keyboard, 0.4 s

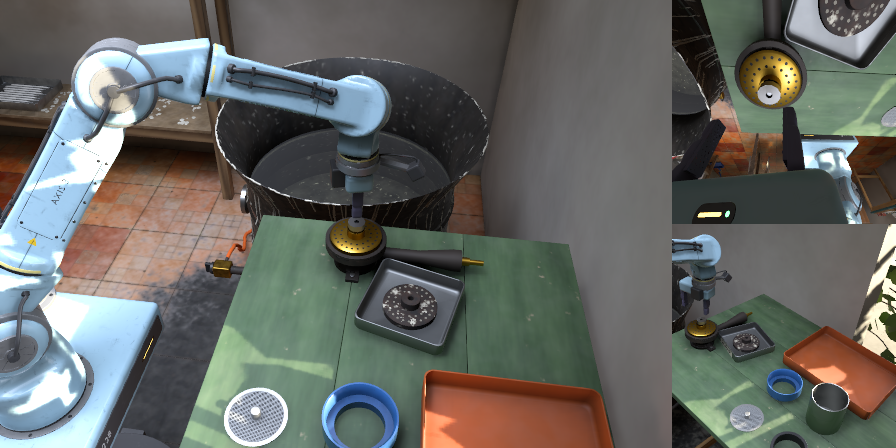R 35 618 720, 0 100 -1, 13 -1 -99, 72. Camera 759, 0 67 74, 100 0 0

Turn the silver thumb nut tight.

> a22 r37 s10 q15 x1
